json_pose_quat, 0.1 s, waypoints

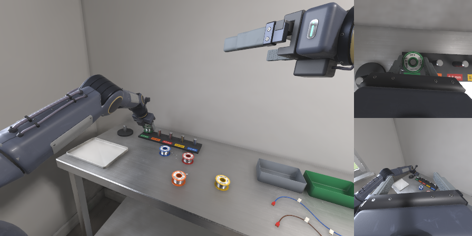R 344 -207 480, 70 70 -15, 69 -72 -8, 110. L 791 194 47, 53 -8 -84, -14 -99 0, 53. Camera 5 -155 468, 90 21 -38, 26 -96 8
{"right": {"position": [0.344, -0.207, 0.480], "rotation": [0.271, -0.712, -0.261, -0.592], "gripper": 0.110}, "left": {"position": [0.791, 0.194, 0.047], "rotation": [0.022, 0.957, -0.069, 0.279], "gripper": 0.053}}

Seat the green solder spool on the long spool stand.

{"right": {"rotation": [0.271, -0.712, -0.262, -0.593]}, "left": {"position": [0.791, 0.194, 0.031], "rotation": [0.019, 0.956, -0.070, 0.283], "gripper": 0.065}}
